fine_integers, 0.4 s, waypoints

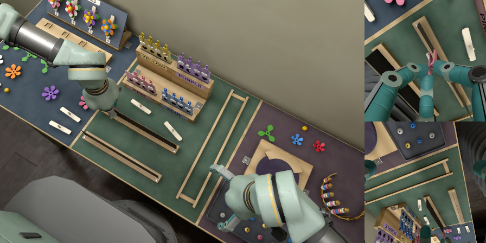R 366 -218 199, 6 17 -98, -62 78 9, 135, tips 0 -76 146, 65 37 147, -65 38 146. L 419 196 105, 0 0 -100, 100 0 0, 4, tips 0 20 145, 4 0 146, -5 -1 145. Base. Camera 224 -139 897, 32 16 -93, 51 -86 3
36560,-21821,19897,-9896,28538,2079,13492,0,-7590,14647,6487,3718,14704,-6544,3805,14633,41890,19553,10501,22158,22262,55,381,0,2013,14474,407,-13,14594,-548,-51,14529,0,0,0

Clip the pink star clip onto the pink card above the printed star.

36519,-21818,19912,-9898,28533,2083,13536,0,-7633,14642,6522,3729,14694,-6557,3811,14639,46597,21055,16507,22067,22364,50,2707,0,-357,13142,-2777,1593,11516,2536,1483,11687,18,0,-1
